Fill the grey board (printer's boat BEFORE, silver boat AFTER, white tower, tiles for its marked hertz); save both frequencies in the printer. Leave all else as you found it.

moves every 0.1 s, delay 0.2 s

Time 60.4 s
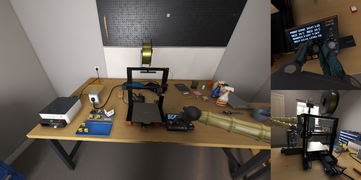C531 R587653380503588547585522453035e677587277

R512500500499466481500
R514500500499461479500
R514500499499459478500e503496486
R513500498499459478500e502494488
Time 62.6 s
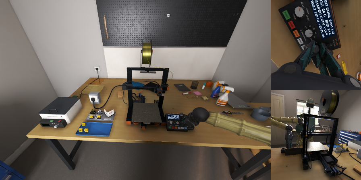C531 R600657381503588547566463565017e679585268

R499499500501523512500
R499499500501530516500
R500499500501534518500
R500499500501536519500
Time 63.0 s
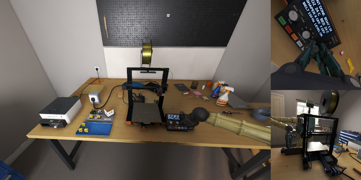C531 R599657381503588547585473546017e679586268

R500499500501537520500e500502499
R500499500502537520500
R499499500502535518500
R499499500501531517500
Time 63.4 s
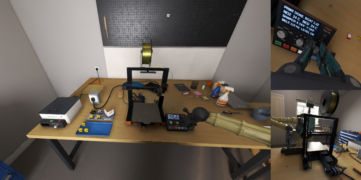C531 R600656381503588547600500495017e679587267

R499499500501524513500
R500499500501517509500
hold
R500499500500502501500
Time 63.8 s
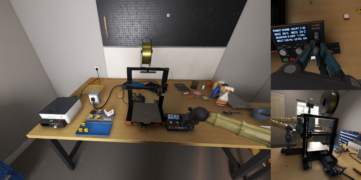C531 R599656381503588547587521455017e679589267

hold
hold
R499499500500500500518
hold
hold
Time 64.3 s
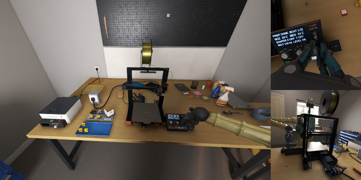C531 R600656381503588547584523451017e679589267

hold
R500498499
R500494496
R500489492500498499500
